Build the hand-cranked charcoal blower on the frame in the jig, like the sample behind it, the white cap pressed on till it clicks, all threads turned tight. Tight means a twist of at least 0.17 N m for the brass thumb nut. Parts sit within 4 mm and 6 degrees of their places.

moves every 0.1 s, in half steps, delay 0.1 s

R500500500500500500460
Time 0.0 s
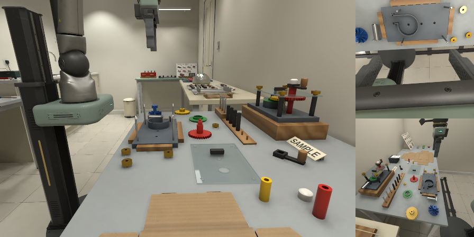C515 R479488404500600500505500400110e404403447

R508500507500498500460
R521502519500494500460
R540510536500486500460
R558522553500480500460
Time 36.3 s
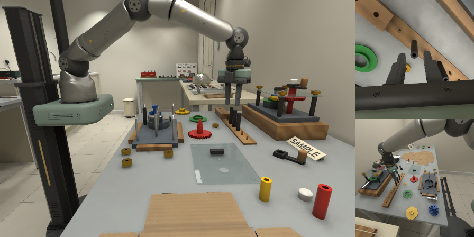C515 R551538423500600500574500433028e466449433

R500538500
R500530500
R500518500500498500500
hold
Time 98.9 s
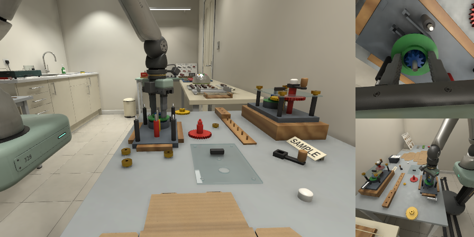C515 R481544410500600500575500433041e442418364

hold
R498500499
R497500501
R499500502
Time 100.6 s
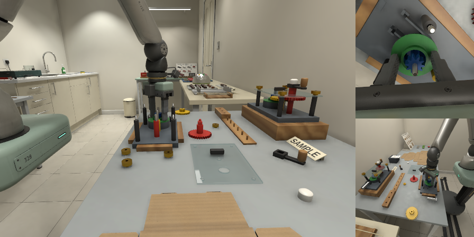C515 R481546410500600500574500433051e443419365

R499446502
R499424506500504500500
R491428532500526500500
R482460573499556502500
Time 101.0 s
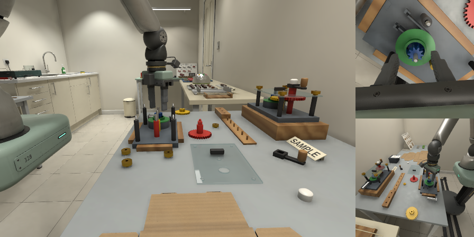C515 R481534411500600500573500432051e436414362

R478502597498572503486
R476536596499574502500
R478554589499570502500
R480560581501562503500
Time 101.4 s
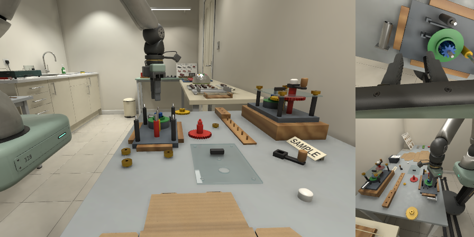C515 R477533429499600499532500405037e435417373

R485554563502548501500
R490540538500532500500e513526535
R495524520500516500500
R499510506
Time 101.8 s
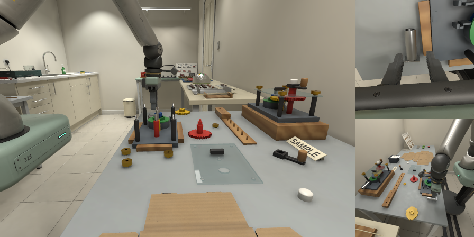C515 R473544443497600500495499400037e439425386

hold
hold
hold
hold
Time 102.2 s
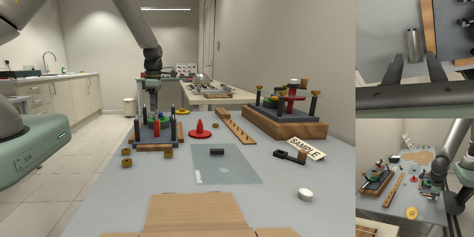C515 R473546444497600500493500400037e439426387

R500516504500500500495
R499532506500498500500
R499534506
R499524506
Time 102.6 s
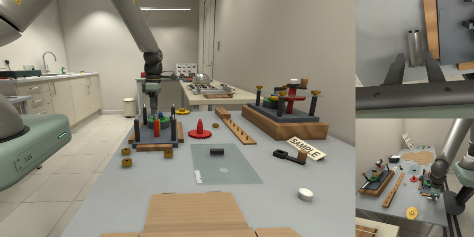C515 R473550445497600500494500400032e441428389

R499514511
R501504514
R502500517
R502500517
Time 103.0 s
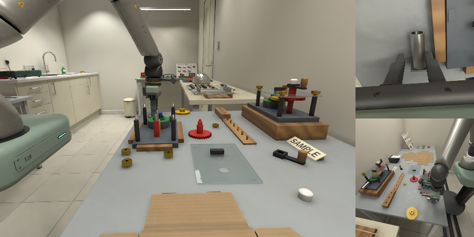C515 R473552447497600500494500400033e442430391

hold
hold
R500500500
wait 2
R498504495
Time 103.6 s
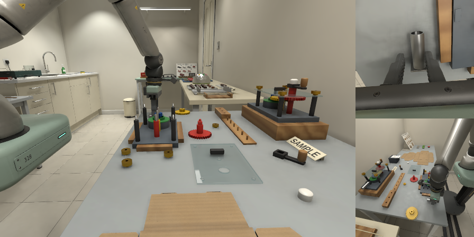C515 R473553449497600500494500400032e442431392

R500510488
R500516491
R501518498
R500512500
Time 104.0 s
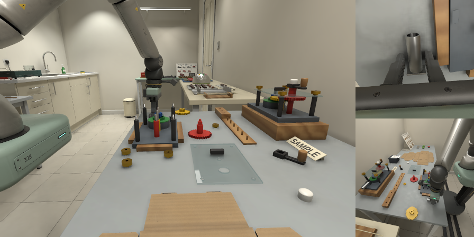C515 R473555447497600500494500400032e442432392

hold
hold
R500500500501500498467
hold
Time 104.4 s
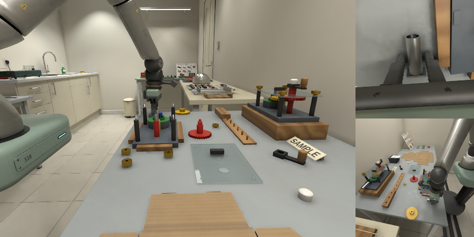C515 R473556447497600500494500400032e443432393

hold
hold
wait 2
R500480500
R501460498500496500500
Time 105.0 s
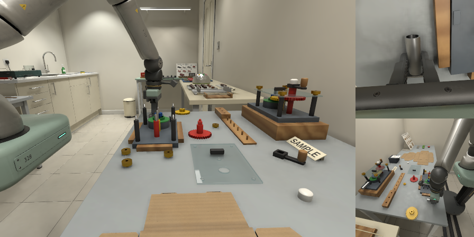C515 R473556447498600500494500400021e442432393

R510448487500468500500
R518446476500436500500
R527456465500412500500
R531468460501400498500
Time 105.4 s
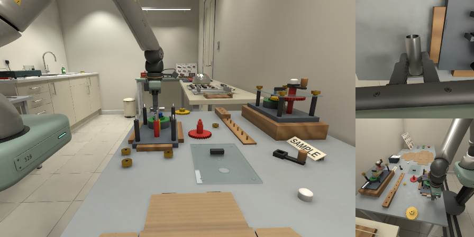C515 R475546444498600500519500402021e442427386

R532476459501394498500
R530482459501392498500
R530494462501394498500
R530506462500400500500
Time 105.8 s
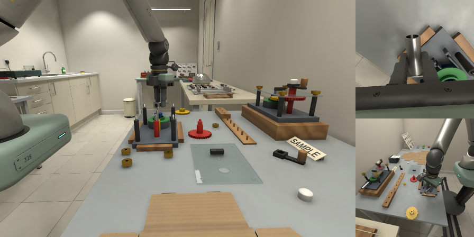C515 R482540436500600500584500445021e447425374

R520516472500426500500
R512522484502454501500
R506514494500478500500
hold
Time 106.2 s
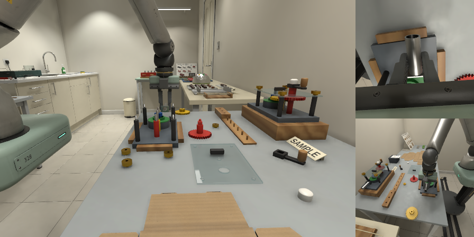C515 R487543429499600501600501500021e453428367

hold
hold
R500506500e507506495
R499512502e508508498
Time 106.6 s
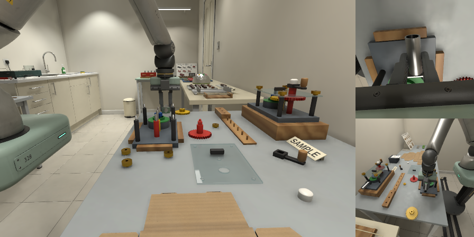C515 R487543429500600500600500503021e453428367

R500514500
R499512502
R500510500
R500510500
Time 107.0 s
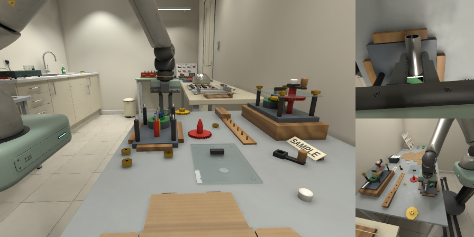C515 R487546429500600500600500502021e455430367

hold
hold
hold
R498498499
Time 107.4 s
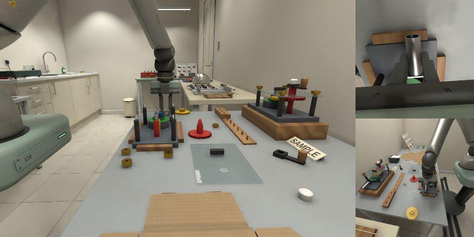C515 R487547429500600500600500503021e455430368

R498490499
R500482500
R500482500
hold
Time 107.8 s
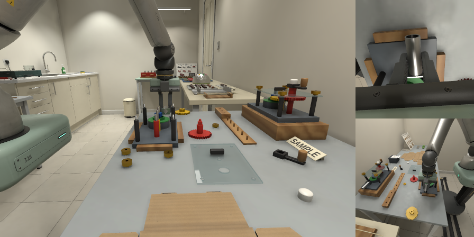C515 R487544429500600500600500502021e454429367

hold
hold
R501504498503500499500
R501508498504500500500
R503510499
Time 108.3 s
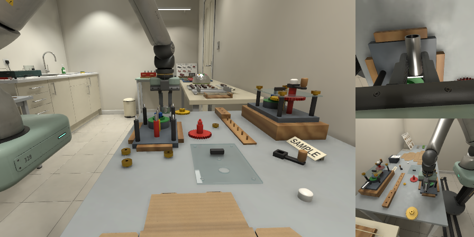C515 R487544429500600501600500502021e454428366

R500512500
R500512500
R500510500
R500506500
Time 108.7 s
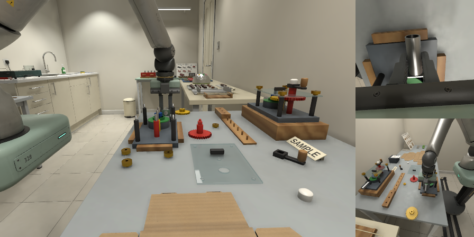C515 R487546429500600502600500503021e455430366

R500502500
hold
hold
R500512500
R500522500
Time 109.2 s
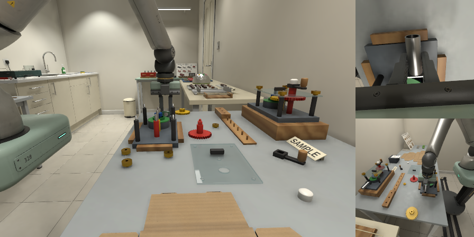C515 R487547429500600502600500502021e455430367

R500522500
R500516500
R499510502
hold
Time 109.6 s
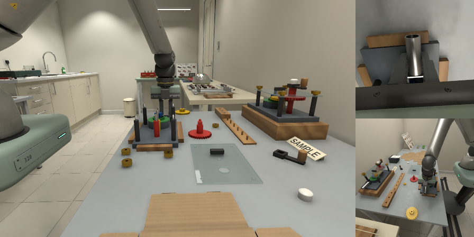C515 R487552429499600502600500502021e457432368

R500500500
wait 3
R500500500500500500511
hold
hold
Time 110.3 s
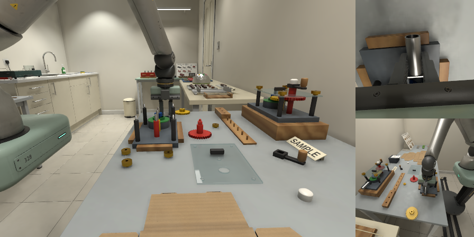C515 R487552429500600502600500502029e457432368

hold
R500492500
R500478500
R503460506500506500512
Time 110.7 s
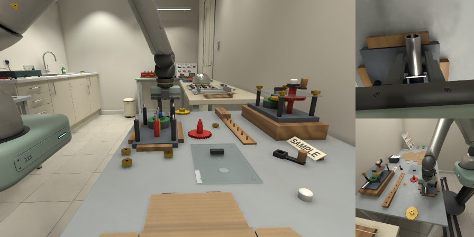C515 R487551429500600502600500502032e457432368

R508446518500516500500
R516450541500534500500
R525472569500556500500
R534494588497572501500
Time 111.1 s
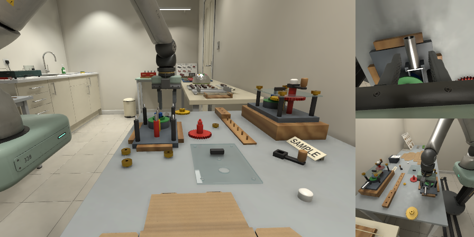C515 R489541434500600502599500488044e453429369

R536506591497576501500
R536510591500576500500
R536510591500576500500
R534512586500572500500
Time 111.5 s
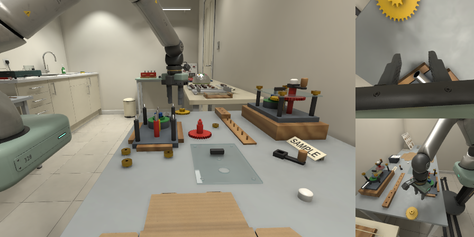C515 R497541453500600501577500437044e454439386

R529516576500564500500
R522518558500548500500
R515518538500530500500
R510514519501516498500
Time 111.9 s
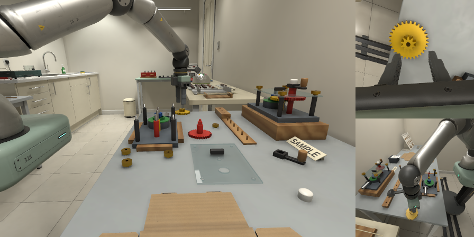C515 R503544470500600500540500408044e455453401

hold
R500500500500502500500
hold
hold
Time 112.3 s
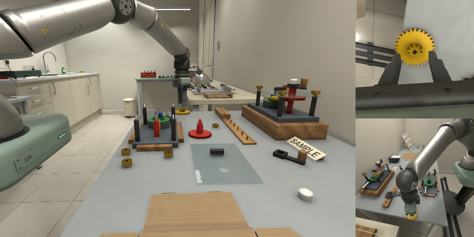C515 R504546473500600500532500405044e455457403

R500516500
R500532500
R500540500
R500532500
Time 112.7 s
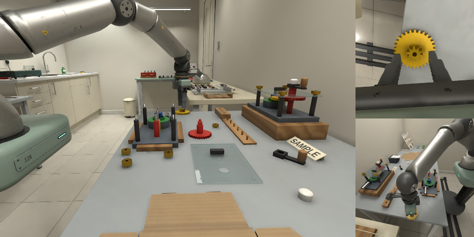C515 R504550473500600500532500405044e455458404

R500518500
hold
hold
R500500500500500500460
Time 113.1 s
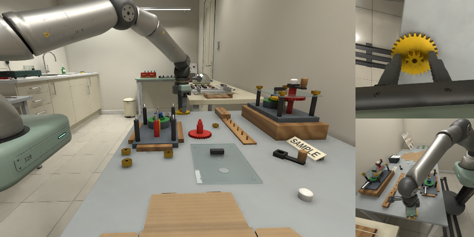C515 R504554473500600500532500405044e456460405

R500500500500500500460
R500500500500500500464
hold
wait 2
R501480498500502500500
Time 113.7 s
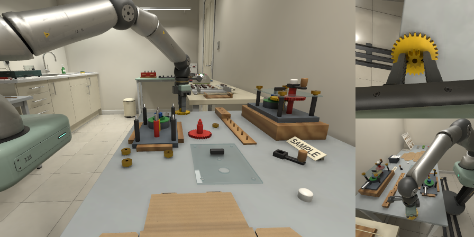C515 R504554473500600500532500405027e456460405

R498460492500506500500
R491444467500524500500e494442467
R483438440500542500500e484416450
R477438418500556500500
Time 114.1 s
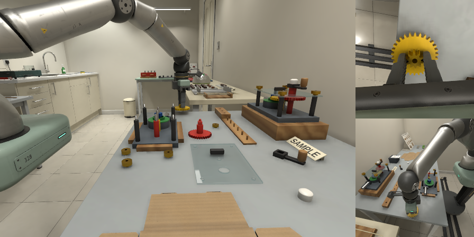C515 R503547469500600500524500403027e455453401

R473444409499564502500
R472448406499566502500
R471450404499568502500
R471452404500568500500
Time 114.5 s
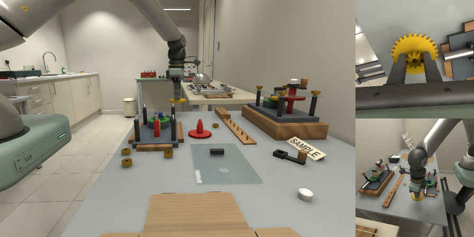C515 R498534450500600500478500403027e447433389

R471454404500570500500
R471464401499572502500
R471476397499572502500
R470488394499574502500
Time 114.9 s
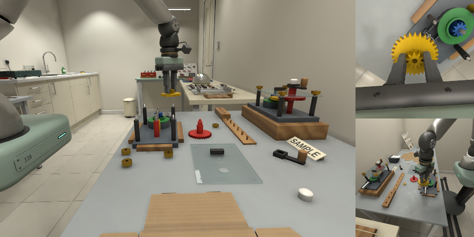C515 R491525428500600501430501428027e434418377

R469500396499574502500
R471516404499570502500
R475526417500560500500
R483530445498540499500
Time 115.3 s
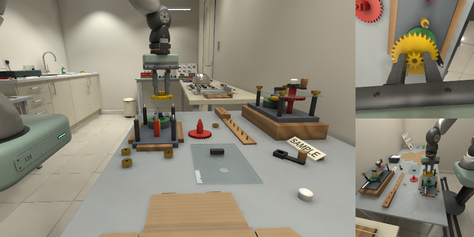C515 R484525405500600501403500477027e424410368

R492530470497522501500
R498518487
hold
hold
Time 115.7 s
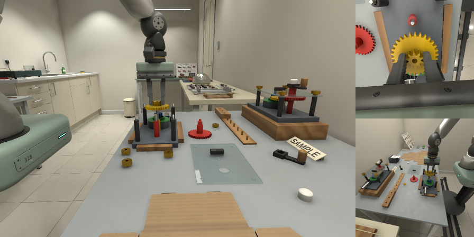C515 R482530397500600500400500497027e424410367

R499500502
R499502502
R499508502
R499514502500498500500
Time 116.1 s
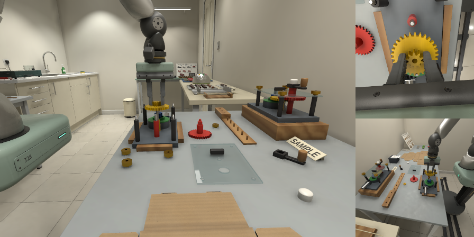C515 R482531397500600500400500497027e424410367

R500514500
R500512500
R500508500
hold
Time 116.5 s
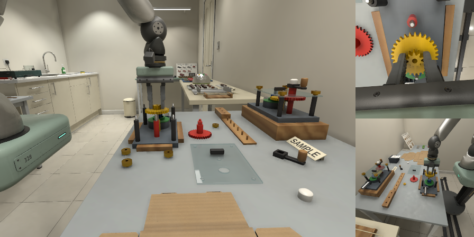C515 R482534397500600500400500496027e425411368

hold
R501506498
R501514498
R501516498
R500516500
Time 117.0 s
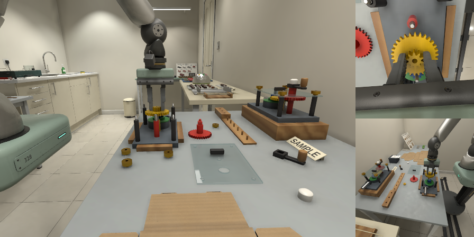C515 R482535397500600500400500496027e426411368

R500516500
R500516500
R499514502
R499514502
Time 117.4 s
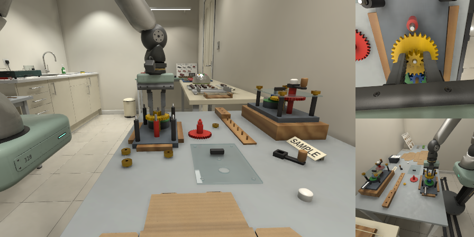C515 R482539397500600500400500496027e429413370

R501508503
hold
hold
R500502500503500499511
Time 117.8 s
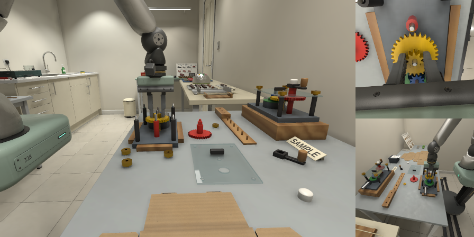C515 R482541397500600500400500496027e430413371

hold
R500502500500500500500
hold
R500496500
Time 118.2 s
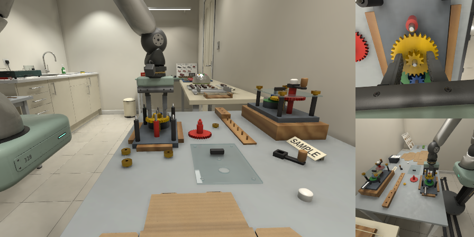C515 R482541397500600500400500496038e430413370

R500484500
R503468499
R513450501
R528444500
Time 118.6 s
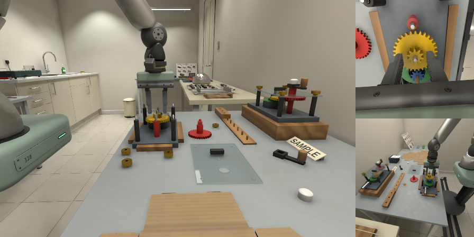C515 R482536397500600500400500496038e428412369

R558464498
R586490498
R595510498
R593520497500498500500
